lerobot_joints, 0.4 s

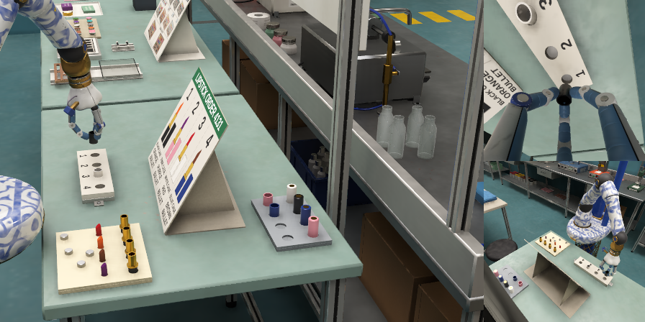R joints -49 35 9 100 -15 38 -55, 364 414 93, 13 8 -99, -53 85 0, 19, tips 0 -18 146, 16 9 146, -14 9 146. Torso joints 588. Base. Camera 315 -1475 883, 22 88 -43, 97 -24 0
{"j1.pos": -48.6, "j2.pos": 35.3, "j3.pos": 9.1, "j4.pos": 99.8, "j5.pos": -14.7, "j6.pos": 38.0, "j7.pos": -55.3, "grip.pos": 13, "thumb_x.pos": 0.0, "thumb_y.pos": -17.5, "thumb_z.pos": 146.2, "index_x.pos": 15.8, "index_y.pos": 8.9, "index_z.pos": 146.3, "middle_x.pos": -14.4, "middle_y.pos": 8.6, "middle_z.pos": 145.9, "t1.pos": 588.4, "forward.pos": 0.0, "left.pos": 0.0, "turn_left.pos": 0.0}

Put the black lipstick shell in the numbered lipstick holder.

{"j1.pos": -48.7, "j2.pos": 35.6, "j3.pos": 9.1, "j4.pos": 100.0, "j5.pos": -14.8, "j6.pos": 37.2, "j7.pos": -55.2, "grip.pos": 3, "thumb_x.pos": 0.0, "thumb_y.pos": -8.6, "thumb_z.pos": 142.5, "index_x.pos": 3.0, "index_y.pos": 1.6, "index_z.pos": 139.6, "middle_x.pos": -3.3, "middle_y.pos": 2.0, "middle_z.pos": 140.3, "t1.pos": 588.4, "forward.pos": 0.0, "left.pos": 0.0, "turn_left.pos": 0.0}
